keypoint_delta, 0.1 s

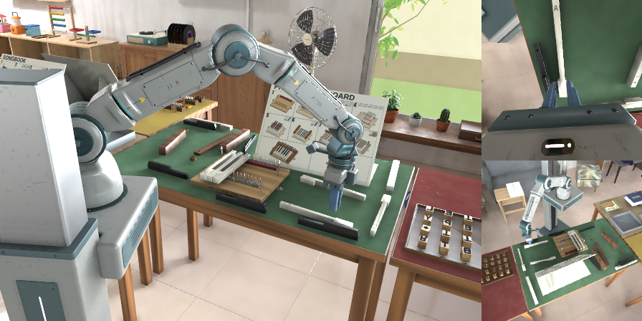R 271 586 961, -1 100 -1, 53 1 85, 18. Base. Camera 1431, 1 43 90, 100 -2 0

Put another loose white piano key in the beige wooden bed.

R497502502 B500500500
